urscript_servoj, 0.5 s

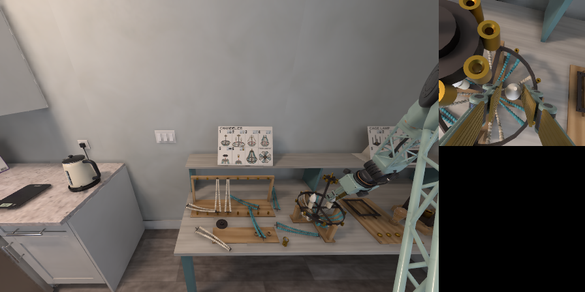R joints 42 45 102 52 22 86, 761 -516 201, 43 2 -90, 8 -100 2, 42. Torso joints 166. Base. Camera 72 210 881, 91 -1 -42, -1 -100 0
servoj([0.7286, 0.7831, 1.7820, 0.9128, 0.3888, 1.5061])
rq_move(194)
set_torso([0.166])
set_base([0.000, 0.000, 0.0000])

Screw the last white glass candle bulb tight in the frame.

servoj([0.7788, 0.9295, 1.4095, 0.5457, 0.9668, 1.0219])
set_base([0.000, 0.000, -0.0002])
